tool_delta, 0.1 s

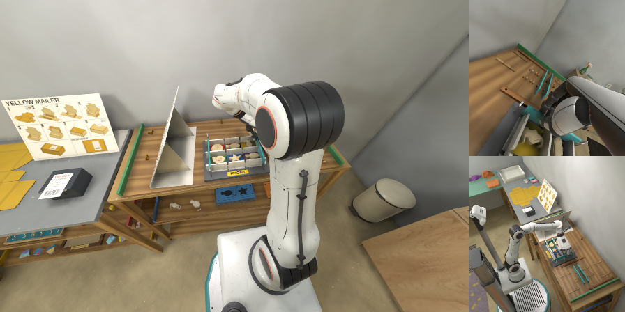R 118 552 588, 10 100 0, 99 -10 13, 0, tips 22 56 176, 34 76 178, 9 77 178, -15 61 79, -32 59 72. Base. Camera 652, 0 77 64, 100 0 0

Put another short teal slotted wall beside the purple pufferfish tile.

R498501500501503499500t506535485i496482492m498483491r500500500l501500500 B500500500
